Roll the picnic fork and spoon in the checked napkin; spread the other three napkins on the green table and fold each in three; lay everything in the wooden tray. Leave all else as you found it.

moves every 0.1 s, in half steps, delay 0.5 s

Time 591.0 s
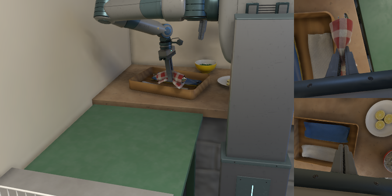C523 R576594680491598518584517449002e657518625 L530639639512599495458500409011e456539601

L499498582
L500500580502504501500
L502504577503504502500
L503508570503506502500
L507518560
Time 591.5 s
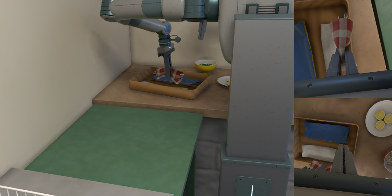C523 R576594680491598518584518449002e657518625 L530639657512599494454500411011e462539610

L510526550
L512534537
L514534528
L512526517
L509516512
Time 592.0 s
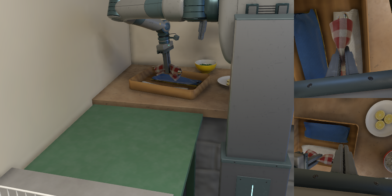C523 R576594680491598518584517449002e657518625 L529641675511599494451500413011e471541620

L506506505
hold
hold
hold
hold
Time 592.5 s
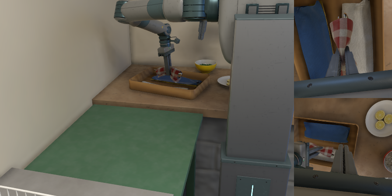C523 R576594680491598518584517449002e657518625 L531647682510599494450500413011e476545625

L501512498
L501528498
L501540498e519520512
L500542500e522520514
L502536504500500500500
L505532504
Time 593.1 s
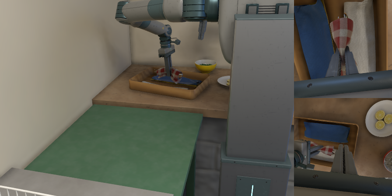C523 R576594680491598518584517449002e657518625 L532648683510599495450501413011e477545626

L505526506
L506524505
hold
L504506501
hold
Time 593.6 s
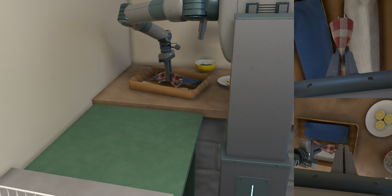C523 R576594680491598518584517449002e657518625 L532657684510599494450500413011e479548627

hold
hold
hold
hold
L502494497
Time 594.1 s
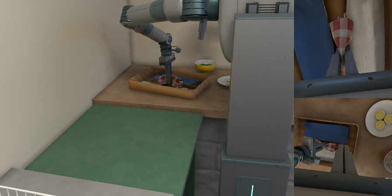C523 R576594680491598518584517449002e657518625 L533661686510599495450500413011e482551629

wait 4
L501498498
L503502500
L504508501
L504510501
L504510501
L503510500
L503510500
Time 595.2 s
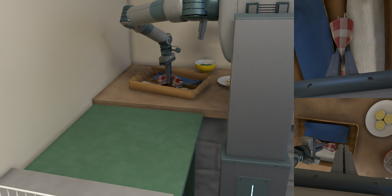C523 R576594680491598518584517449002e657518625 L533661686510599495450500413011e482551629

L502510497
L502506497
hold
hold
hold
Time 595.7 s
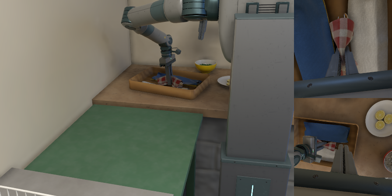C523 R576594680491598518584517449002e657518625 L533664686510599494450500413011e484553629

hold
L501500498500500500512
L502500497498500499500
L502498497
L502496497500500500497
L500494497500500500490
hold
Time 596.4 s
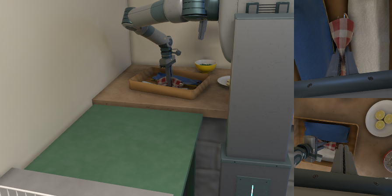C523 R576594680491598518584517449002e657518625 L533665686510599495450501413010e484554630

L500494497500500500509
hold
hold
hold
hold
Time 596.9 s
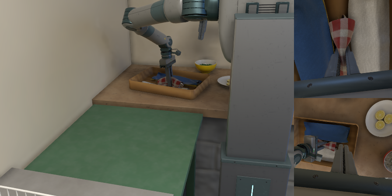C523 R576594680491598518584517449002e657518625 L533665686511599494450500413013e484554630

hold
L502496497500500500514
hold
L502492497
L501488498
L501482498
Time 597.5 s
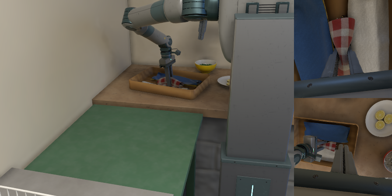C523 R576594680491598518584517449002e657518625 L533665686511599494450500413022e484554630

L501476498
L502470497
L502464497
L501460496
L501454496
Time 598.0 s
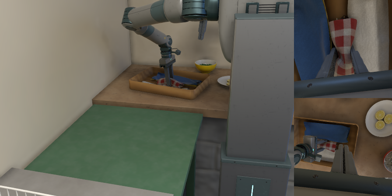C523 R576594680491598518584517449002e657518625 L533664686511599494450500413036e484553629

L501448496
L500442497
L502436497
L501436498e493468500
L502452497
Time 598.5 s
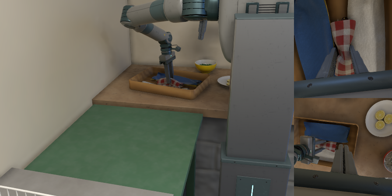C523 R576594680491598518584517449002e657518625 L533659686511599494450500413036e482551629

hold
hold
hold
hold
R504496491500500500540 L488470483502500501540
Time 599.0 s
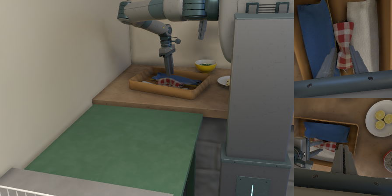C523 R576594680491598518584517449002e657518625 L533647686511599494450500413036e479545627

R506494485500500500540 L474440468502498504540
R507492480500502500540 L463416457502498504540
R505492476502500501540 L460412450502500504540
R507492478502500501540 L459414449502500504540
R506494479500500500540 L457420445502500504517
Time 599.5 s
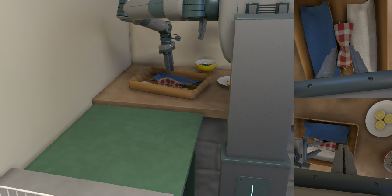C523 R576594680491598518584517449002e657518625 L533644686511599494450500413036e479543627

R507494480500500500539 L452426441501500506500
R506494479 L445432433501500506500
R507492478 L439438424501500506500
R505490476 L437440420501500506500
R505490476 L435444416501500506500
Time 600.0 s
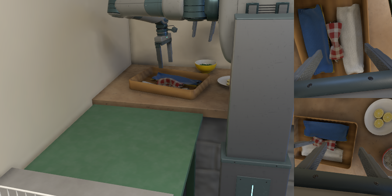C523 R577593676491598519584518449102e659516625 L525628677508600496451501413128e469536618

R505492476 L436444419502500504500
R507492478 L436444419502500504500
R507492478 L436444419502500507500
R507492478 L436444419
R504492478 L439448421501500506500
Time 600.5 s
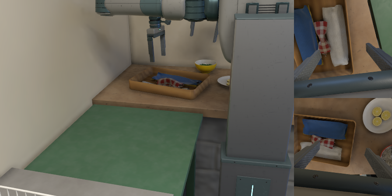C523 R578592673491598519584518449128e662515625 L513615663505600498451500413128e457532602

R503494482 L456462442
L477480468500500503500
hold
L501498498
hold
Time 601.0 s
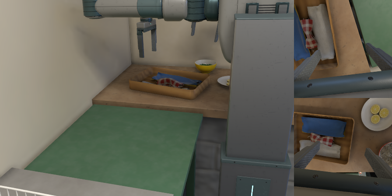C523 R579590668491598519584518449128e665512624 L498602645501600500451500413128e445532577

hold
hold
hold
R501496496 L502496494
R500498497
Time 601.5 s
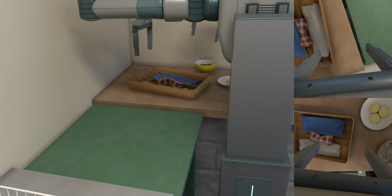C523 R579590667491598519584518449128e665512624 L495600642500600500451500413128e444532573

L502498497
hold
hold
hold
hold
